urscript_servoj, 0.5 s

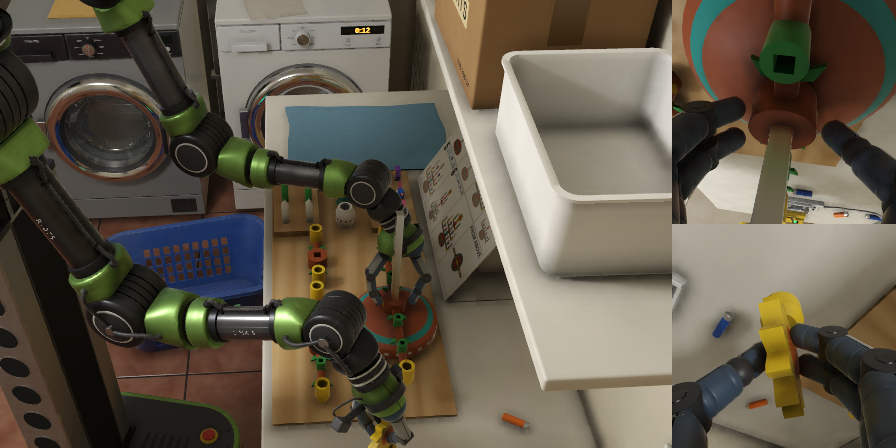R joints 7 19 89 -12 -68 -148, 653 -298 172, 9 13 -99, -82 58 0, 11, tips 0 -15 145, 12 12 146, -12 15 146. L joints -9 16 78 8 -53 -153, 631 65 95, 0 -43 -90, 98 19 -9, 50, tips 0 34 145, 12 -33 146, -12 -33 147. Torso joints 785. Base. Camera 707 -1022 1233, -13 74 -66, 99 17 0
servoj([0.1301, 0.3300, 1.5526, -0.2087, -1.1932, -2.5915]) # right
rq_move(233) # right
set_thumb([0.000, -0.015, 0.145]) # right
set_index([0.012, 0.012, 0.146]) # right
set_middle([-0.012, 0.015, 0.146]) # right
servoj([-0.1506, 0.2786, 1.3651, 0.1394, -0.9260, -2.6626]) # left
rq_move(153) # left
set_thumb([0.000, 0.034, 0.145]) # left
set_index([0.012, -0.033, 0.146]) # left
set_middle([-0.012, -0.033, 0.147]) # left
set_torso([0.785])
set_base([0.000, 0.000, 0.0000])

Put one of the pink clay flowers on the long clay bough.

servoj([0.1300, 0.3295, 1.5550, -0.2087, -1.1946, -2.5917]) # right
rq_move(255) # right
set_thumb([0.000, 0.004, 0.137]) # right
set_index([0.012, -0.005, 0.139]) # right
set_middle([-0.012, -0.006, 0.137]) # right
servoj([-0.0967, 0.2308, 1.5773, -0.0004, -1.1258, -2.6722]) # left
rq_move(151) # left
set_thumb([0.000, 0.035, 0.145]) # left
set_index([0.012, -0.034, 0.146]) # left
set_middle([-0.012, -0.034, 0.147]) # left
set_base([0.000, 0.000, 0.0002])
